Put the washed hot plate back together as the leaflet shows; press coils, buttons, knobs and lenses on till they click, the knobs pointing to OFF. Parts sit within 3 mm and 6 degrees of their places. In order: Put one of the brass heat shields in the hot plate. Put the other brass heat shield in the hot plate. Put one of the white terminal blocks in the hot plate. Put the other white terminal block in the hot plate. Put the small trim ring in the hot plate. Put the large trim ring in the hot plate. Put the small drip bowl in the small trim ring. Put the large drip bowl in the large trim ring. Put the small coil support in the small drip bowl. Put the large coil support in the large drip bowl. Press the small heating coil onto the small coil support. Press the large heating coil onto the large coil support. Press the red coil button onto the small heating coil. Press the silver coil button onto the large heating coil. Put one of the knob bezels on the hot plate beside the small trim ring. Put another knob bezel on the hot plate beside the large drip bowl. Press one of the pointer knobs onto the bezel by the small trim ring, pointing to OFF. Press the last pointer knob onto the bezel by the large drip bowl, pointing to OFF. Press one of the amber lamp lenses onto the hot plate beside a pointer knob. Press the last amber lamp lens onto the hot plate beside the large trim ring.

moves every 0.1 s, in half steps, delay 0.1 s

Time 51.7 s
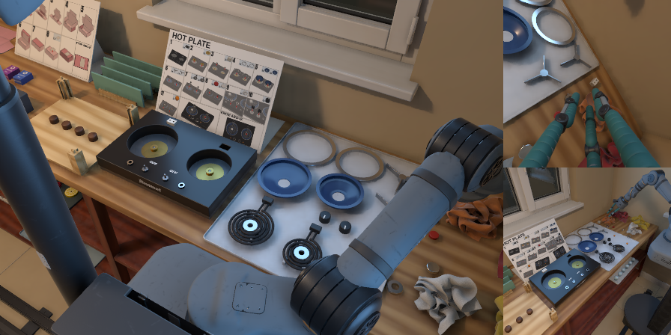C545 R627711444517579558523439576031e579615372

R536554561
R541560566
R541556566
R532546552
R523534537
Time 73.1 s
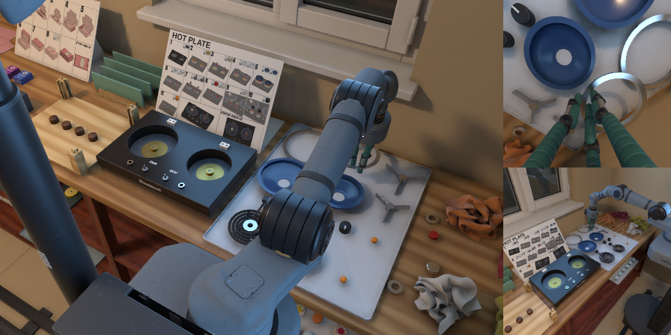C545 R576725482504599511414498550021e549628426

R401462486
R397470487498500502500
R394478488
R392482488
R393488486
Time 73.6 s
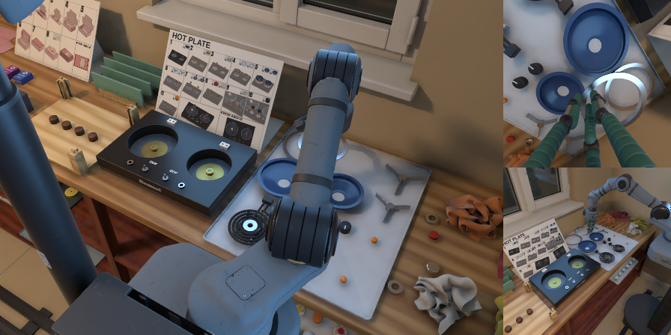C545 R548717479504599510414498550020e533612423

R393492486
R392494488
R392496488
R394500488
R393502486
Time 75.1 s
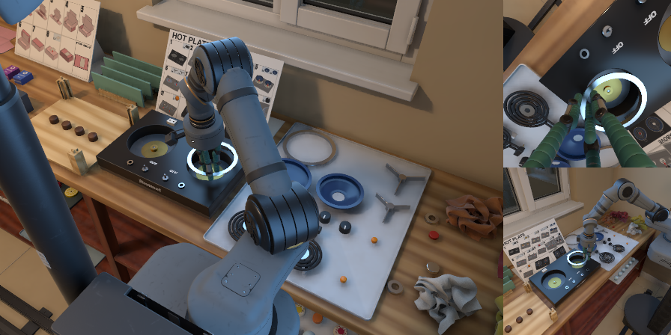C545 R471724470504599509414499550020e485610424

R492510498
R496508499
hold
R500502500
hold
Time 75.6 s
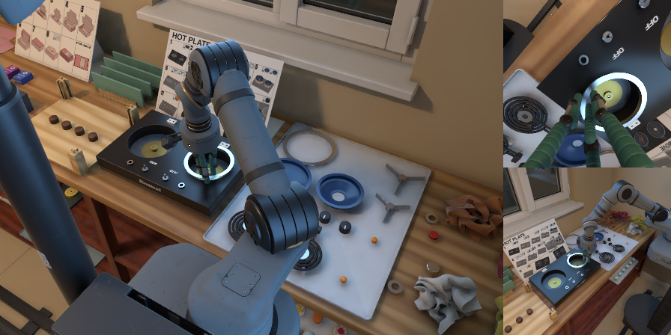C545 R469726470504599510414498550020e485611425

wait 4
R500500502502500500500
R499502504
R498504502502500500500
R498504502
R500504502498500500500
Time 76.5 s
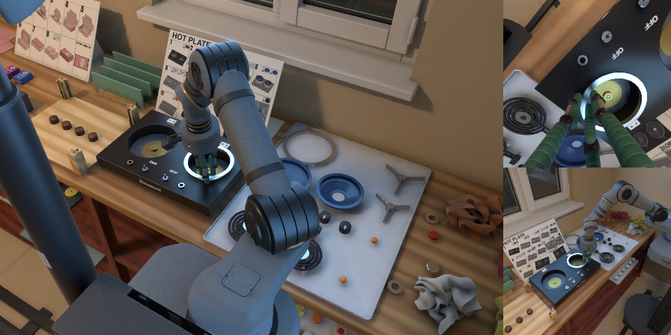C545 R469726470503599511414497550020e484611425

R502506502
R500506500498500500500
hold
hold
hold
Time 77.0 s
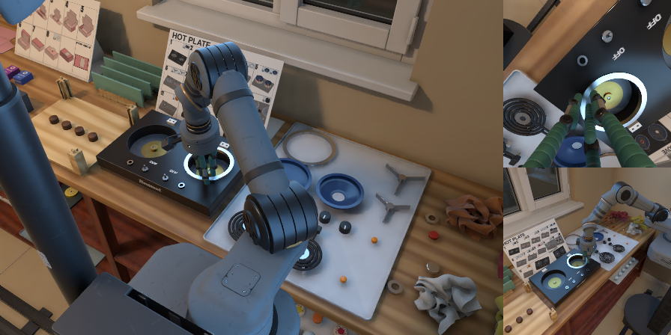C545 R469727471504600509414499550020e484612426

R500500500500500500518
R500498500
hold
hold
hold
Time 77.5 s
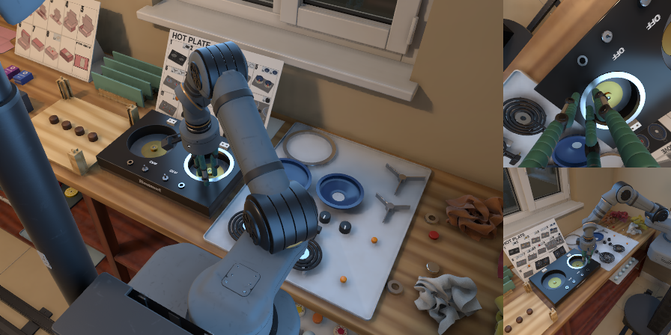C545 R469727471504600509414499550039e484612426

hold
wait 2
R509484504
R523468509500500500503
R549466518
R574474526
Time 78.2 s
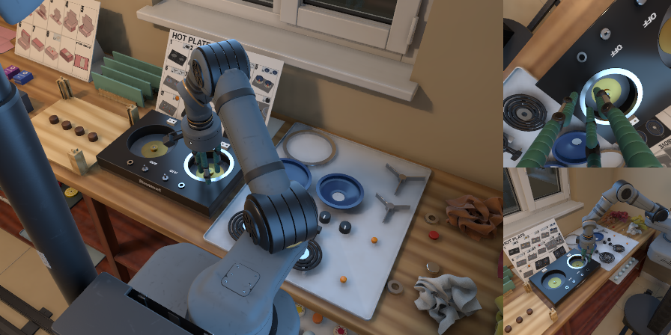C545 R472722472504599509414498550040e488609425

R589484533
R595494536
R595502536
R593506534
R595508534
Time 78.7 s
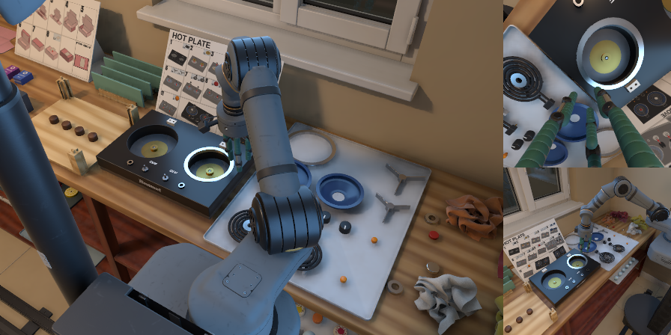C545 R497720481503600509414499550042e504611429

R597512534
R595516536
R595518536
R593520536
R593522536
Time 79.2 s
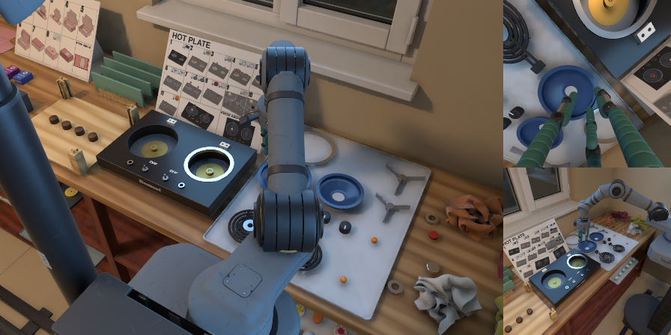C545 R523724490503600508414499550042e519621434

R589526533
R581528531
R564524526504500499500
R543520517
R527516510
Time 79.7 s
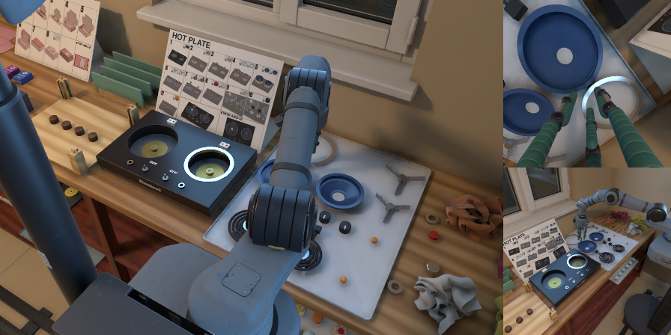C545 R544731497503600509414498550042e529635438

R515512507
R507510506
R504508503
R502504500500500500500
hold
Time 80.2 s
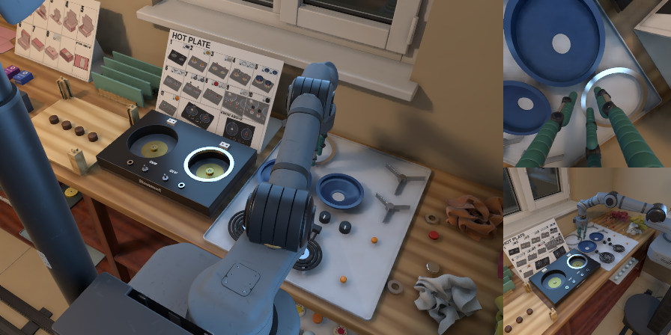C545 R547734498504599510414498550042e530639439

hold
hold
hold
R501508504
R503518507
R503522507
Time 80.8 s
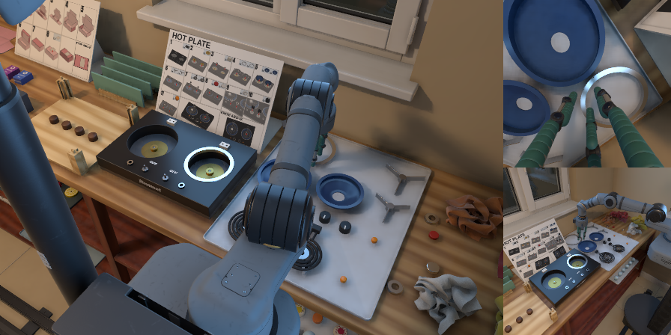C545 R548735499503600509414498550042e530642439

R501522504
R502520502
R502516502502500500471
R500512500
R500506498
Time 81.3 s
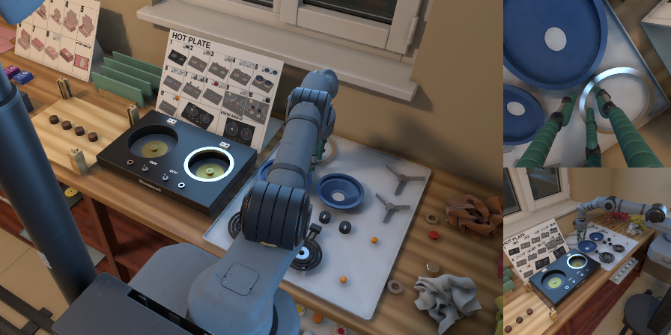C545 R548740500503599510414498550037e530646440

hold
hold
hold
hold
R500478498
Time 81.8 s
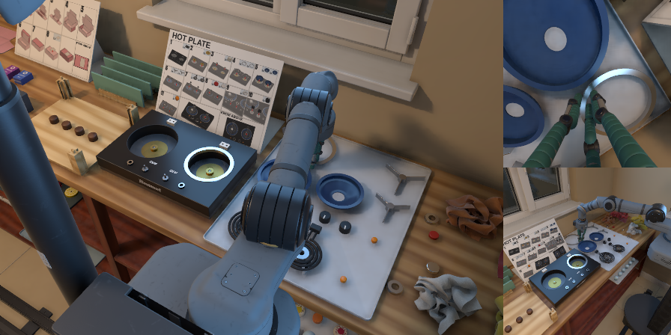C545 R548741499503599510414498550021e530646439

R499454496
R488434477498494500490
R471428451498490500500
R457434432498490500500
R443448419498490502500e487406446
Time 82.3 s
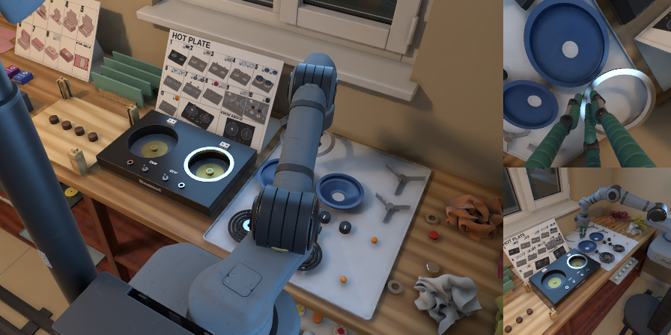C545 R543725491504599511411498545019e529622433

R431462420498488502500e476420446
R421470426498488502500e467434452
R411476439496488501500e456448464
R402482451496488501500
R395486464496488501500
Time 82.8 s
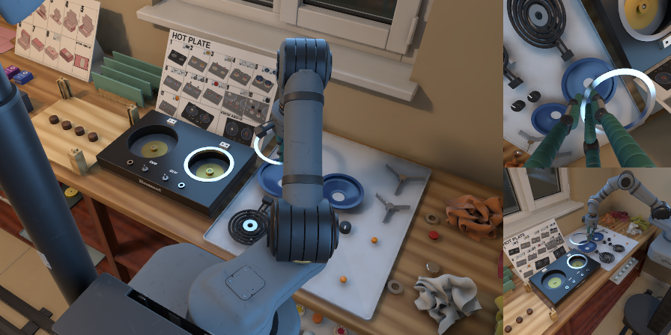C545 R521716473502599511406498535019e519605420

R390488477498488502500
R387492491498488502500
R390496500498488500500
R391498512500490500500
R390500518500490500500
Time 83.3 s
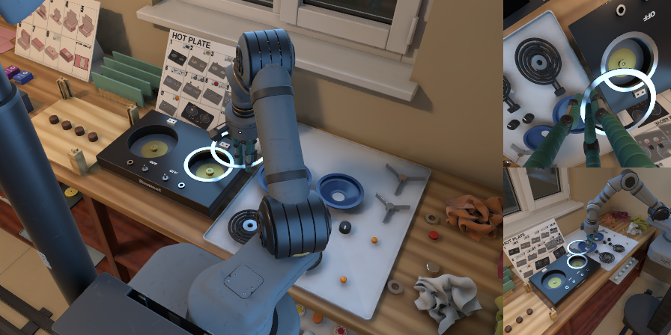C545 R491714471501600510403499525019e501602420

R393502525500488502500
R395504531502488502500
R396506538502488502500
R399508542502488500500
R398510546502488500500
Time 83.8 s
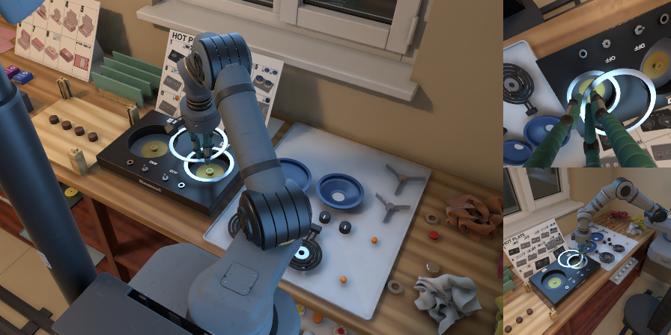C545 R462716480500600509401499514019e482610428

R400514547502488500500
R402518549504488501500
R408522550504488501500
R424524543504490501500
R446524534504492501500
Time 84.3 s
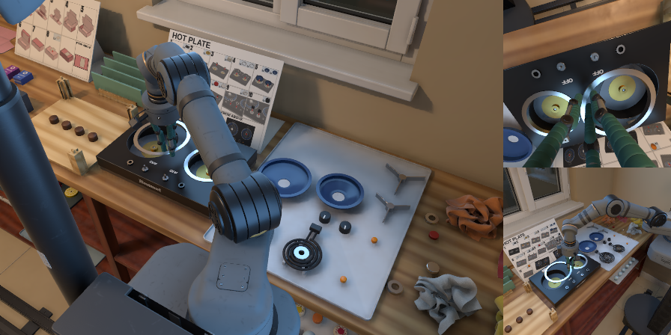C545 R438721493499600509400499503019e462626436

R467520522
R485516513502498500500
R494512507502498500500
R497508505
R500504502
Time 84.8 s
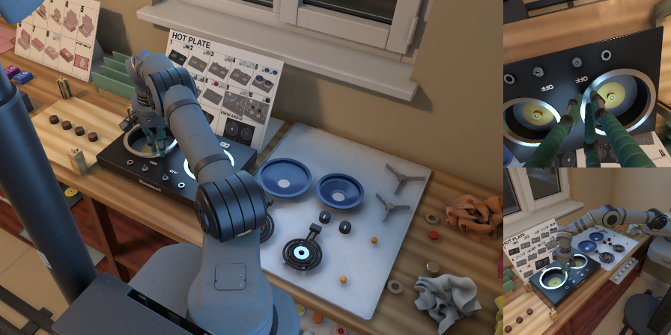C545 R433725496499599510400499500019e458633438

hold
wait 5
R500502500
R502506500502500502500
R502508502
R502506502
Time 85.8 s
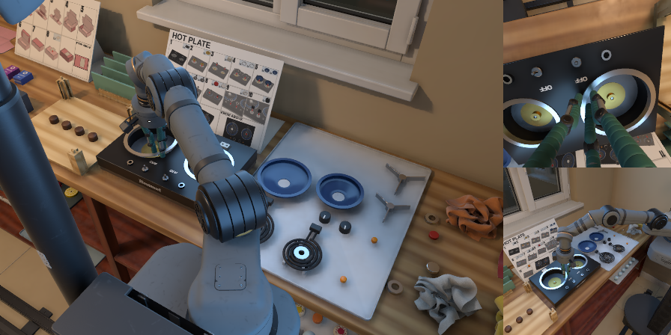C545 R433726496498599511400498500019e459633438

R498506500
R498506500498500500500
R498506500
R500502502
R500500500
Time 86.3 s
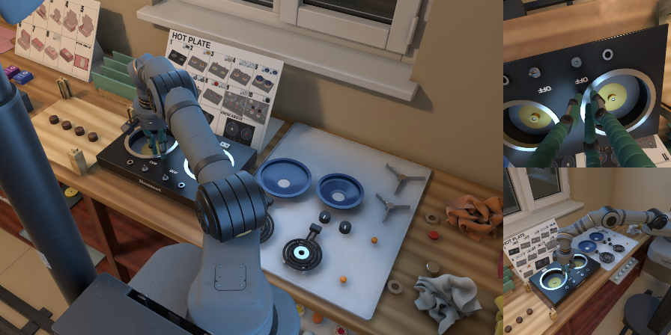C545 R433727496498599510400498501019e458635439

hold
hold
hold
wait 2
R500500500500500500518
hold
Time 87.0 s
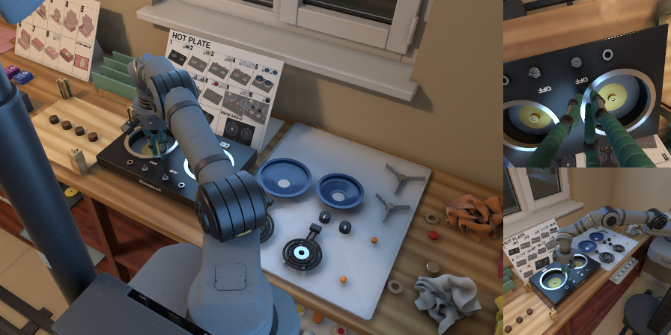C545 R433727496498599510400498501021e458635439

R500498500
hold
hold
hold
R513488497500498500500
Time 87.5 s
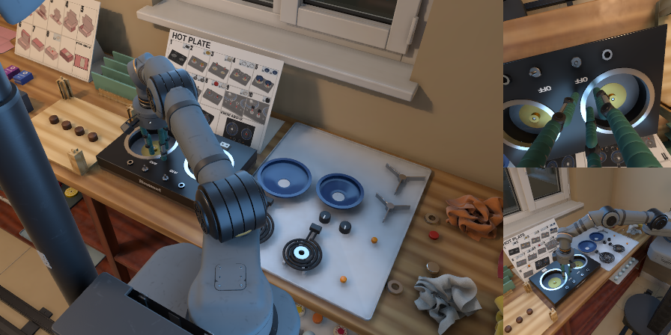C545 R433727496498599510400498501037e458635439

R530476492
R558472486498498500500
R582478478496496499505
R597486475496496499500
R600490472496496499500
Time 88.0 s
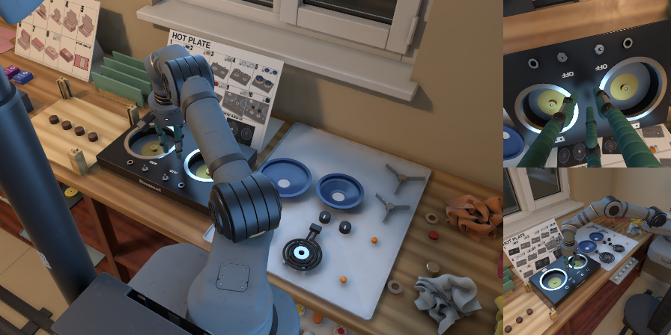C545 R450722492498600509400498497042e471623436

R600492470496496499500
R600496472496496499500
R602498472496496497500
R602500472496496497497
R599500474496496499500
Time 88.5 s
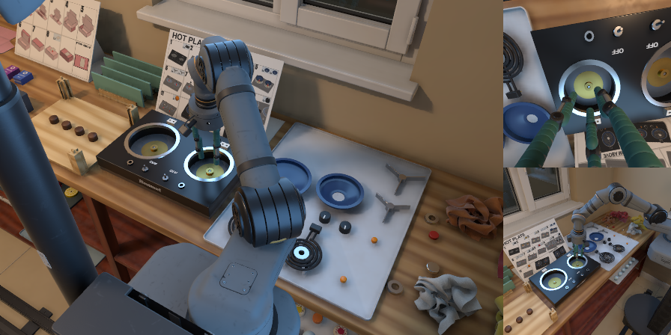C545 R477720484499600507400499493042e490613432

R602502472496496499500
R600502472496496499500
R600504472496496499500
R599504474
R602506472498496498500
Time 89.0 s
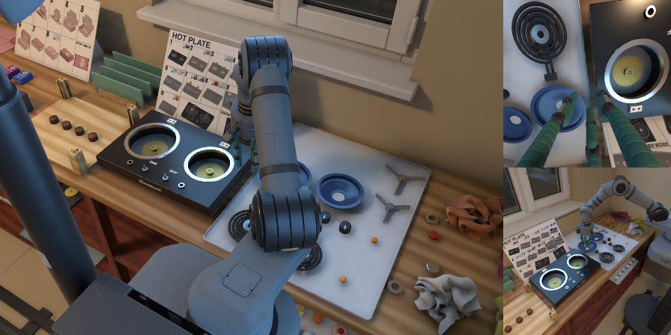C545 R505721476499600504401499490039e509609428

R600506472496496499500
R602508472496496499500
R601510474498496500500
R599512474498496498500
R597512473496496497500
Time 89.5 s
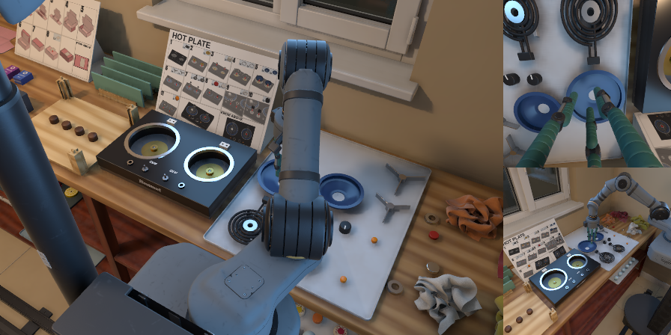C545 R532724468500600502401500486039e526610424

R591514474
R572516480498498500500
R552514486
R533510490498498498500
R517510495
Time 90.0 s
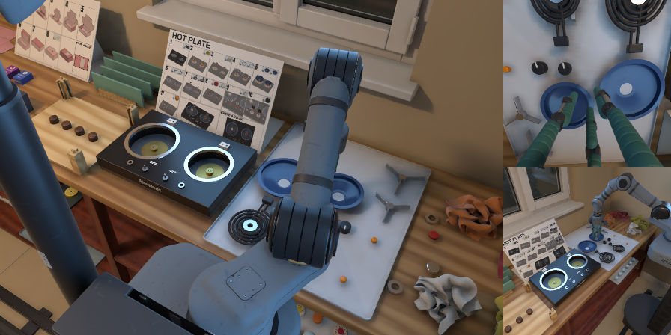C545 R550727463500600500401500483039e537613422

R509508498
R506506499
hold
hold
hold
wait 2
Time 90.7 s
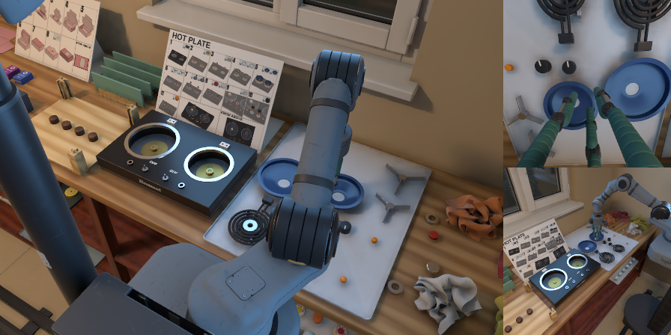C545 R551729463501600500401501483039e538614422

R500510500
R500520502
R500524502500500502500
R500524502
R500520500
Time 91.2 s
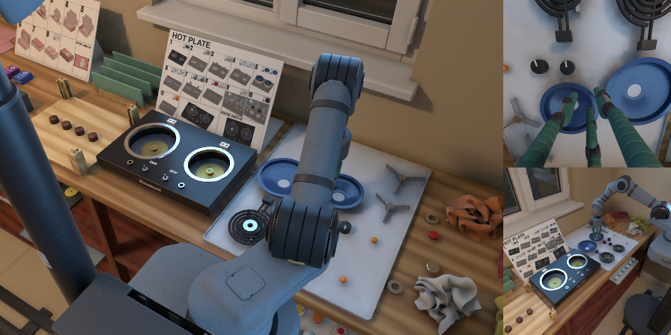C545 R551733463500600499401500483039e539617424

R498516500502500500471
R498510500
R496506499
hold
R498500500
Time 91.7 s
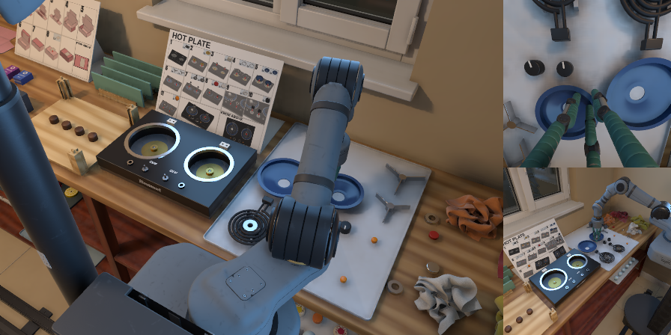C545 R550736463500600500401500483019e539619425

hold
hold
R498478500
R491456502
R466440507
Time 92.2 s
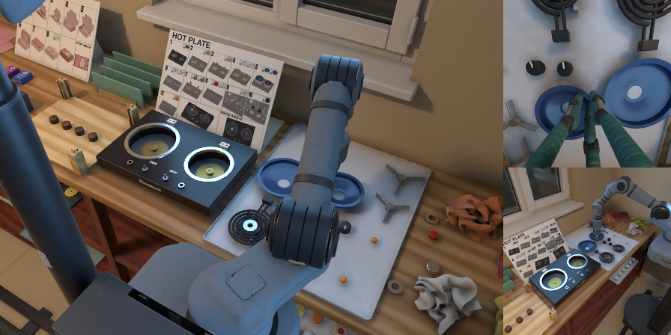C545 R549731463499600501401500483018e538615423

R436436513
R410444518
R400458520e439478500
R396468521
R397476522
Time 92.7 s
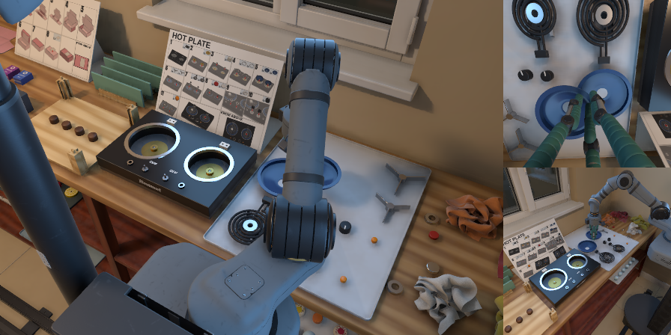C545 R527718468500600500401500483017e523607422

R393482525
R391486524
R391490522
R393494523
R393498523500500500500
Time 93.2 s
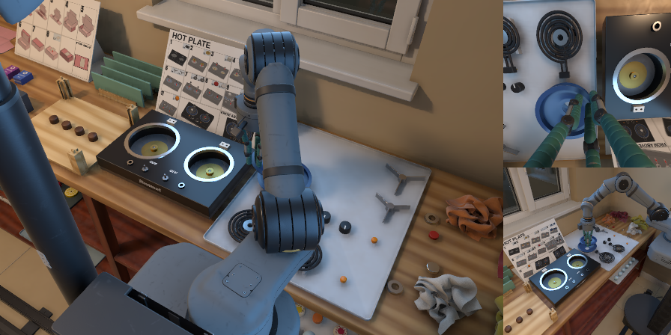C545 R497714475500600500401500483017e504607427

R395500523
R393502525
R393506523
R393514523
R399520522
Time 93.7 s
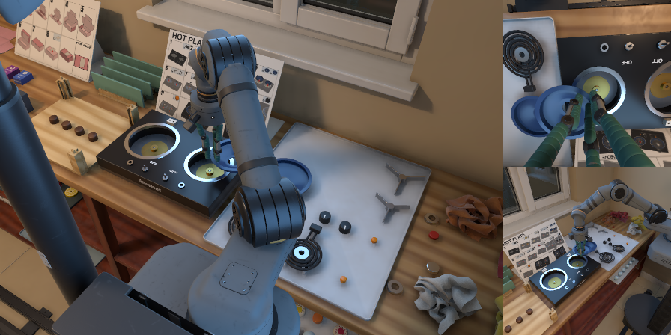C545 R468716481500600500401500483017e484613432

R421524518
R444526513
R472524506
R491520502
R500514500
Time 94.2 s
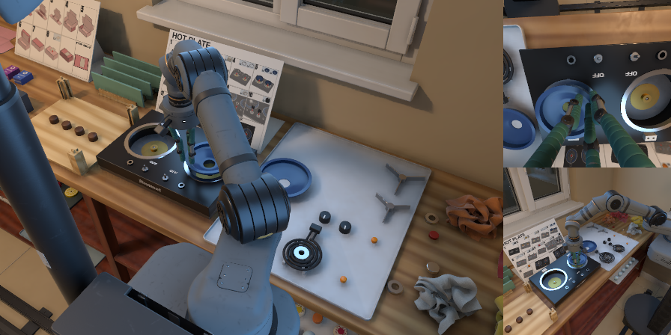C545 R455722484500600500401500483017e474621436

R502508500
R500504500
hold
hold
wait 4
R500500500498500498500
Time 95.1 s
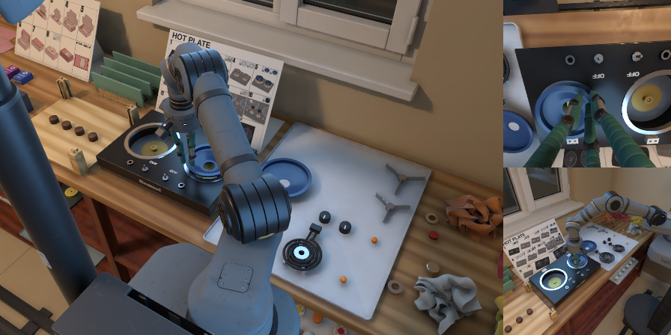C545 R455724484500600500401500483017e474621436

R500502500
R500506500501500496500
R502506502503500495500
R500506500
R498506500
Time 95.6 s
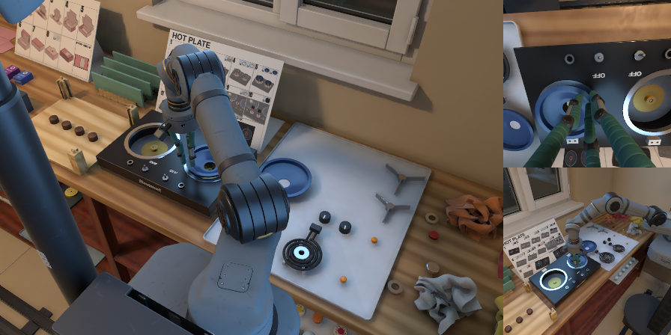C545 R455725485503600501401503483017e473623436

R500508500
R500508500500500502500
R500506500
R500506500500500502500
R500506500
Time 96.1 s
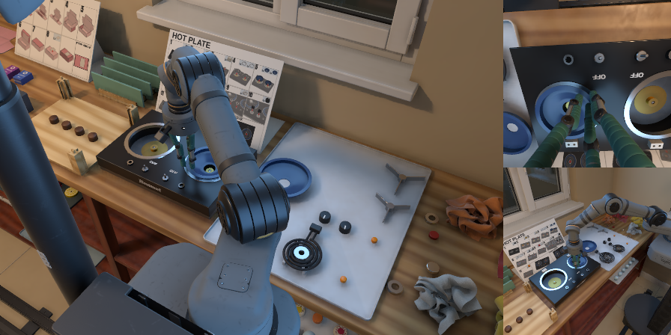C545 R455727484502600500401502483017e473624437

hold
R502500500
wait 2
R500500500500500500518
hold
R500498500
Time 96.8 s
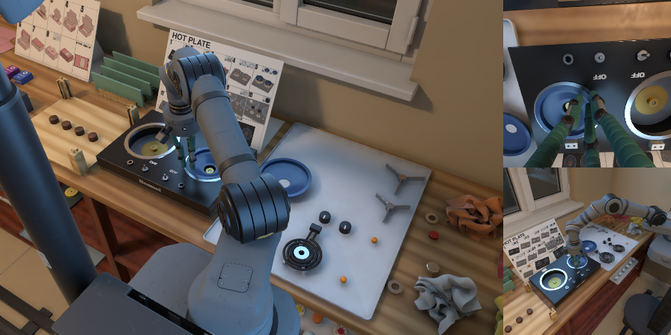C545 R455728485501600500401501483019e473624437

hold
hold
hold
hold
hold
R511484496500502500500
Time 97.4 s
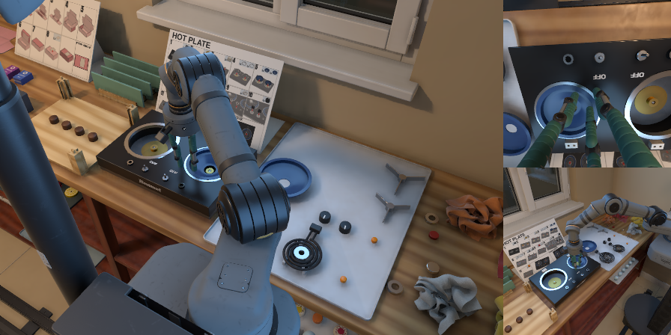C545 R455727485501600500401501483036e473624437

R526470491500504502503
R557468483502508502500
R585476477502512500500
R599484474502514500500
R602492472500512502500
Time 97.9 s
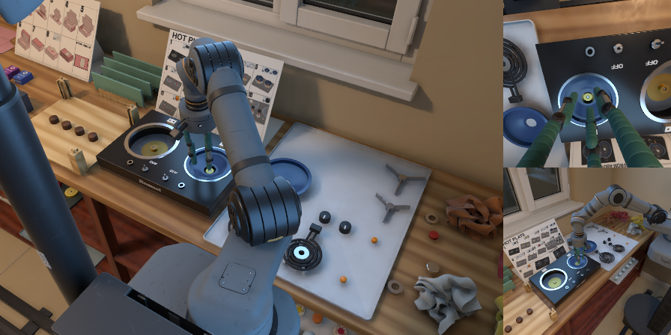C545 R472721480501600502400501491039e486613432

R604498471500512502500
R602500470500514502500
R602502470500514502500
R604506471500512500500
R604510471502512500500e572494478
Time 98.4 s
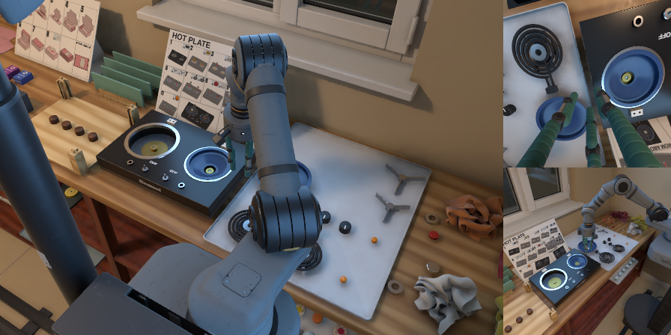C545 R500721471499600503400499503039e506607426

R604512473502514500500e572498476
R602516472502514502500
R594518472500512502500
R578518477500510500500
R556518485500506500500
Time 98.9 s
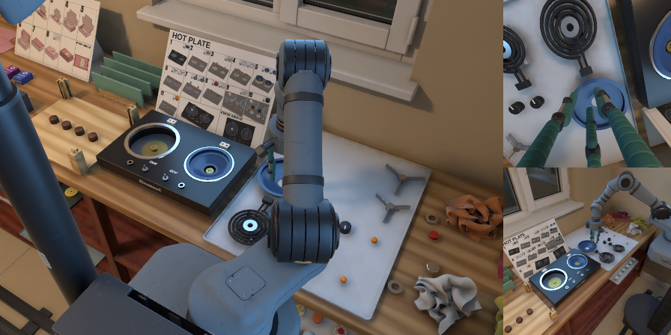C545 R526725464498600505401497515039e524608421

R535516491500504500500
R520514494
R509510498500502500500
R504506499
hold
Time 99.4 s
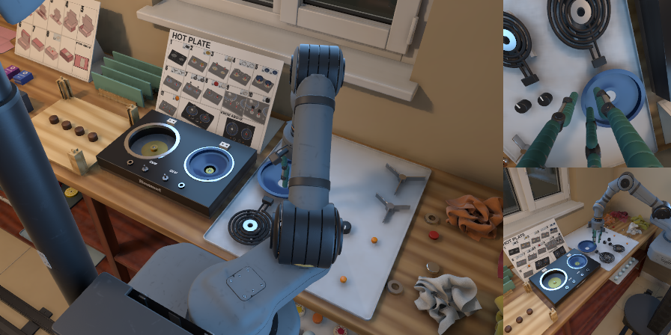C545 R531728462498600505402497517039e528610421

R500502500
hold
hold
hold
R500508500
R500518502500502498500
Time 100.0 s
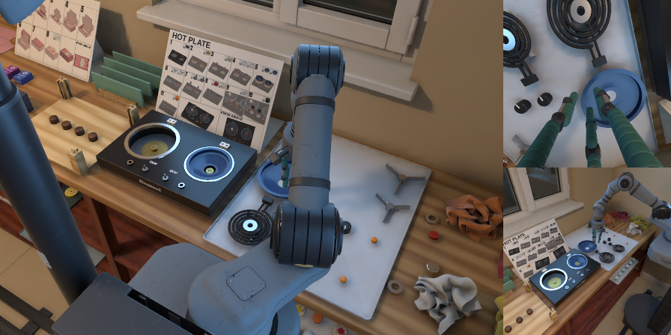C545 R531729462498600505402497517039e528610421

R499524504
R499522504
R500518502
R500516500500500500471
R500510498
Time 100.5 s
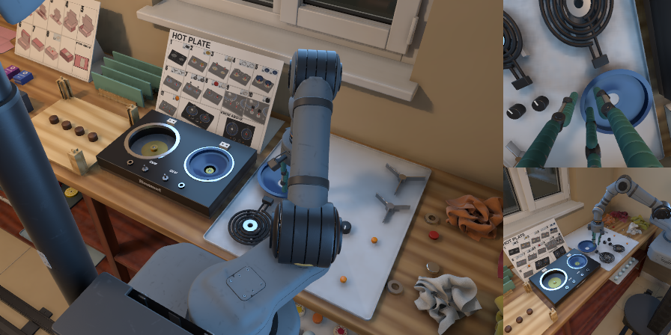C545 R531735463499600505402498518039e528614424

R501506496
hold
hold
hold
hold
